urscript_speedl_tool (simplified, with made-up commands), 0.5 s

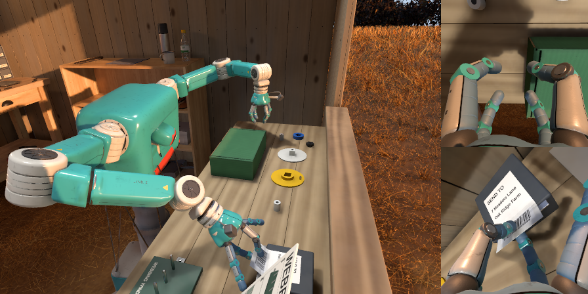R 58 508 461, 72 65 -24, -62 76 20, 0, tips 0 -6 123, 96 0 108, 0 7 124, -96 0 109. L 160 472 1215, 0 100 1, 45 1 -89, 47, tips 0 30 123, 31 0 123, 0 -30 123, -31 0 123. Base. Camera 1401, -2 45 89, 100 5 0

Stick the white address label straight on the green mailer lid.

right: speedl(in_tool([0.000, -0.004, 0.000, 0.00, 0.00, 0.00]), a=5)
right: rq_move(255)
right: set_thumb([0.000, -0.002, -0.002])
right: set_index([-0.005, 0.000, 0.006])
right: set_middle([0.000, 0.000, -0.003])
right: set_ring([0.004, 0.000, 0.004])
left: speedl(in_tool([0.000, 0.000, 0.000, 0.00, 0.00, 0.00]), a=5)
left: rq_move(159)
left: set_thumb([0.000, 0.000, 0.000])
left: set_index([0.000, 0.000, 0.000])
left: set_middle([0.000, 0.000, 0.000])
left: set_ring([0.000, 0.000, 0.000])
set_base([0.000, 0.000, 0.000])
